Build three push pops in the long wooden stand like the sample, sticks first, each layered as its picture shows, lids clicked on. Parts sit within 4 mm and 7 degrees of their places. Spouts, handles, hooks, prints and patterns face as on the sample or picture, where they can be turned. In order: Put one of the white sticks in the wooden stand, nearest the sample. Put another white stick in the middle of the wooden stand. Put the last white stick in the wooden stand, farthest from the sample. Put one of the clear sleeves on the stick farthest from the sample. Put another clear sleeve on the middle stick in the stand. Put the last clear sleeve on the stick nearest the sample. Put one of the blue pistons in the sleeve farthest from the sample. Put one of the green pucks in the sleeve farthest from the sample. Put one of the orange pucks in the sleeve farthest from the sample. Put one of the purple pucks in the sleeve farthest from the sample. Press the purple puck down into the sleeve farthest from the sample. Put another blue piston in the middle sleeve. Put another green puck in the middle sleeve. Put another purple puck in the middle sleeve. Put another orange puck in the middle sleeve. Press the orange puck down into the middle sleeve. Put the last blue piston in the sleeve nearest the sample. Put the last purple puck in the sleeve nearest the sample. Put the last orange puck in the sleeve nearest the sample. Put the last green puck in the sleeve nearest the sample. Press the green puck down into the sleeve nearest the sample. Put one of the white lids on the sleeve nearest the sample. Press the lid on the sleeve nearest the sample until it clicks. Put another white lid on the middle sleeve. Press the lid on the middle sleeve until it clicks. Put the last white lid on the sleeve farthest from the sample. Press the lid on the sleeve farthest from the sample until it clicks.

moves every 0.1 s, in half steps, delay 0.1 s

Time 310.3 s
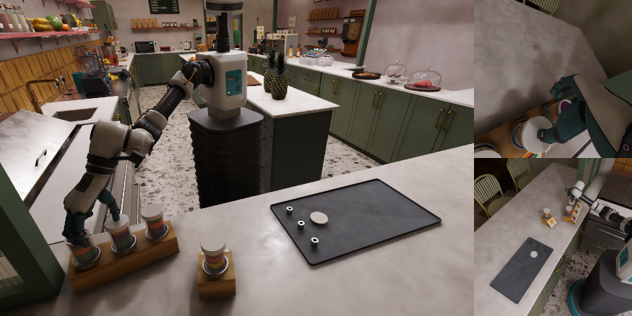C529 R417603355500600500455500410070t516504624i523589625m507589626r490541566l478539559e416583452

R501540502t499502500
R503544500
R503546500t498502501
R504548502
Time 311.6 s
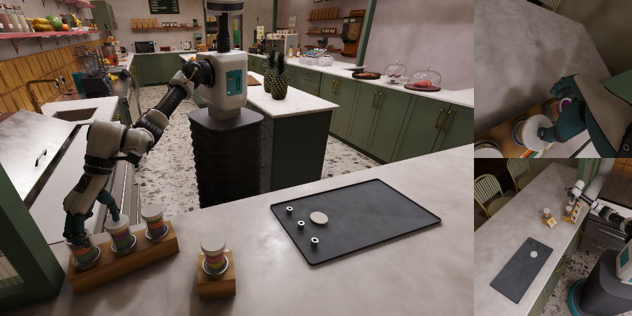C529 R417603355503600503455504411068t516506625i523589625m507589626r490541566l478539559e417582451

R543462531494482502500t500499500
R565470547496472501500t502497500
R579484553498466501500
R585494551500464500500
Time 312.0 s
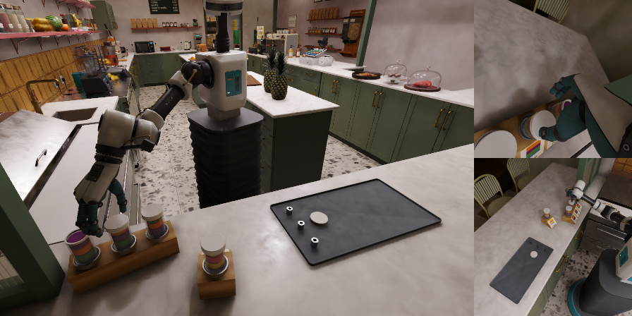C529 R425598359500600500466500406067t514507625i523589625m507589626r490541566l478539559e412582454

R589502547502462499500
R589504544502462499500
R591506543502462499500
R592508541500462500500
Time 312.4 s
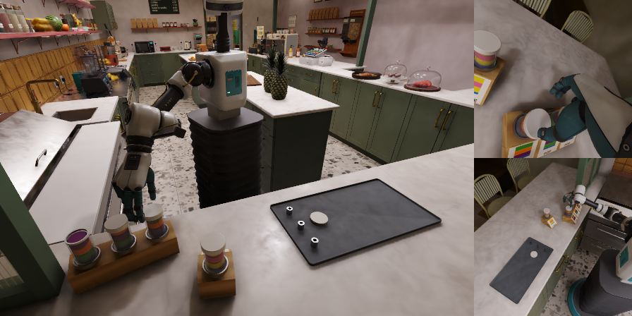C529 R441598368500600500490500401068t515505625i523589625m507589626r490541566l478539559e409585458

R592510541499462498500
R592514539502464499500
R593516536502464499500
R594514534500464500500
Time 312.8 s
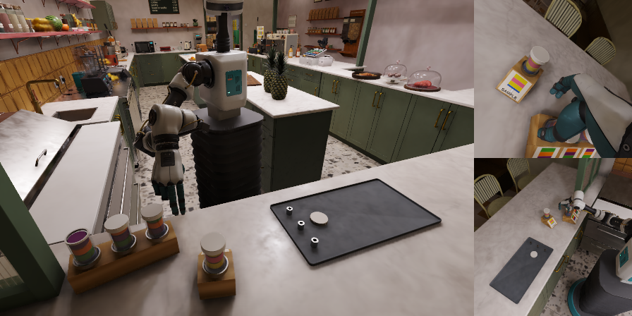C529 R463601378500600500521500402068t515505625i523589625m507589626r490541566l478539559e419594459

R594518534500462500500
R596518533500462500500
R596520530500464500500
R597522529499464498500
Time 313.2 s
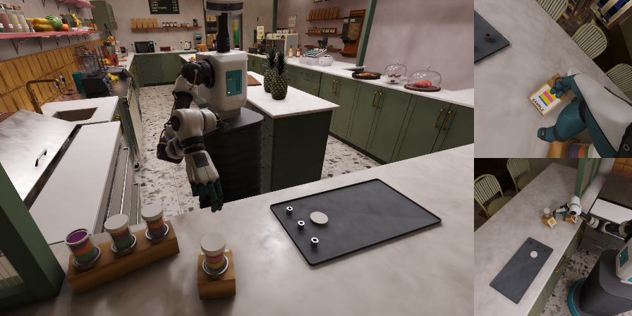C529 R483605385500600500547500412068t515505625i523589625m507589626r490541566l478539559e438604460

R596522527499462498500
R596524527500462500500
R600526526500462500500
R600526526500464500500
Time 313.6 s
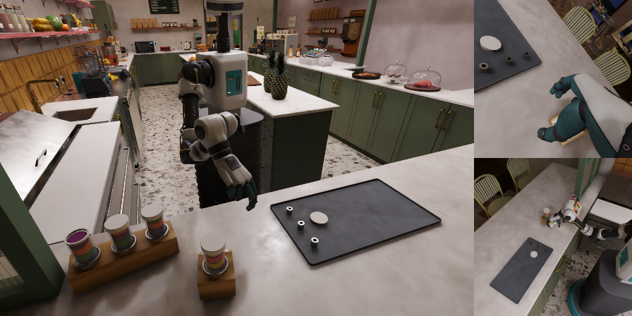C529 R504611390500600500570500429068t515505625i523589625m507589626r490541566l478539559e458609464

R602526525500464500500
R602528522499464498500
R604530521499466498500
R602530519500466500500
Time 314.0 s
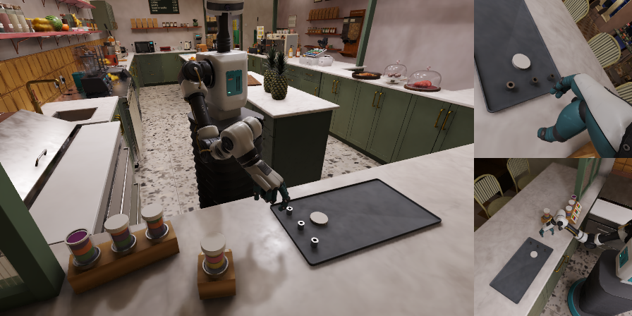C529 R526617395500600500587500450068t515505625i523589625m507589626r490541566l478539559e477607468

R602530517500468500500
R604532515499468498500
R601530515499472498500
R595526515499476498500
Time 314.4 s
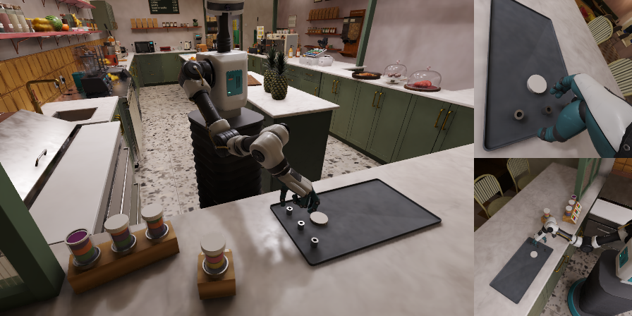C529 R549625398500600501596501473068t515505625i523589625m507589626r490541566l478539559e491600469

R577520515499484498500
R554512513499492498500
R529504509
hold
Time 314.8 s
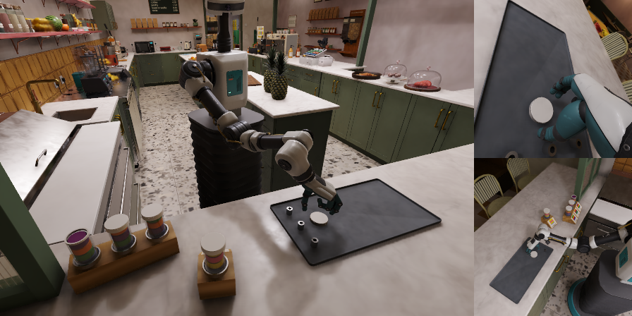C529 R566630400500600500599500486068t515505625i523589625m507589626r490541566l478539559e501591468

hold
hold
hold
hold
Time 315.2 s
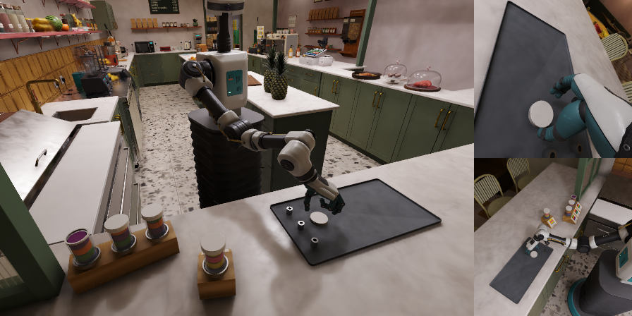C529 R567630401500600500599500486068t515505625i523589625m507589626r490541566l478539559e501591468

R500516503
R500534500
R498540501
R500532503
